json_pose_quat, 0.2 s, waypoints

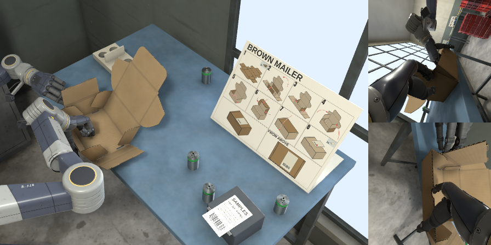R 498 -25 828, 8 -39 -92, 77 61 -19, 96, tips 16 -12 123, 22 105 125, 6 106 125, -10 40 66, -21 39 60. L 547 134 876, 53 -63 -56, 24 75 -61, 20, tips 15 -30 124, 24 -63 125, 6 -65 126, -10 -40 66, -21 -39 59. Base. Camera 185 -862 1864, 45 49 -75, 74 -67 0
{"right": {"position": [0.498, -0.025, 0.828], "rotation": [0.119, 0.413, 0.888, -0.163], "gripper": 0.096, "thumb": [0.016, -0.012, 0.123], "index": [0.022, 0.105, 0.125], "middle": [0.006, 0.106, 0.125], "ring": [-0.010, 0.040, 0.066], "little": [-0.021, 0.039, 0.060]}, "left": {"position": [0.547, 0.134, 0.876], "rotation": [0.305, 0.016, 0.884, -0.353], "gripper": 0.020, "thumb": [0.015, -0.030, 0.124], "index": [0.024, -0.063, 0.125], "middle": [0.006, -0.065, 0.126], "ring": [-0.010, -0.040, 0.066], "little": [-0.021, -0.039, 0.059]}, "base": [0.000, 0.000, 0.000]}

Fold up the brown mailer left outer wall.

{"right": {"position": [0.500, -0.033, 0.822], "rotation": [0.142, 0.334, 0.912, -0.192], "gripper": 0.088, "thumb": [0.015, -0.012, 0.123], "index": [0.026, 0.092, 0.128], "middle": [0.006, 0.106, 0.126]}, "left": {"position": [0.547, 0.138, 0.877], "rotation": [0.316, 0.013, 0.879, -0.358], "gripper": 0.021, "thumb": [0.015, -0.029, 0.124], "index": [0.024, -0.064, 0.126], "middle": [0.006, -0.066, 0.125]}}
